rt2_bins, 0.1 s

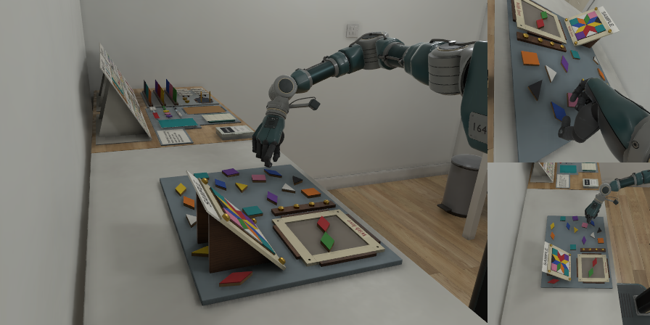R 395 -411 863, 1 -1 -100, 65 76 0, 19, tips 17 23 106, 17 71 107, 6 44 74, -10 40 66, -22 39 60. Base. Camera 812 570 1287, -30 -88 -37, -95 31 2

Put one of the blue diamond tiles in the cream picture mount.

0 128 128 128 128 128 128 204 128 128 128 128 128 128 128 128 128 128 128 128 128 128 128 128 128 128
